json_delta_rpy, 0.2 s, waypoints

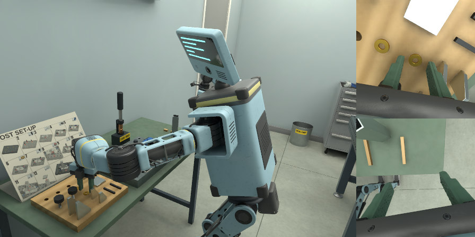R 346 -436 208, 14 2 -99, 14 -99 0, 81. L 508 435 27, 0 0 -100, -98 -22 0, 39. Base. Camera -217 1086 719, 40 -85 -35, -89 -45 6

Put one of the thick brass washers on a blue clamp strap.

{"right": {"position": {"x": 0.1, "y": 0.1, "z": 0.0}}, "left": {"position": {"x": -0.6, "y": 0.8, "z": -6.0}}}
